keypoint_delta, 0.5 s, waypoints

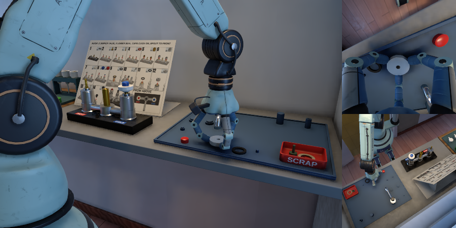R 119 292 612, 0 100 0, -17 0 99, 44, tips 0 -33 134, 25 14 133, -25 14 133. Base. Camera 308, -1 32 95, 100 2 0

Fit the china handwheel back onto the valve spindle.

R498485501499501517503500482t500508498i489494493m511495494 B500500500
